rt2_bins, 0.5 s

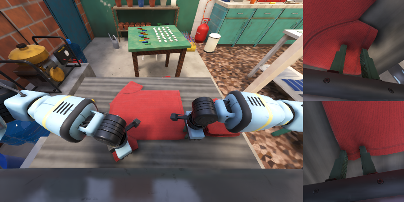R 375 -171 14, 0 1 -100, 100 1 0, 25. L 309 118 14, 0 0 -100, -84 -54 0, 28. Base. Head 0 52. Camera 195 0 505, 61 0 -79, 0 -100 0

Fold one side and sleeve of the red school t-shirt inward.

0 132 128 128 128 127 128 219 132 130 128 128 128 127 218 128 128 128 128 128
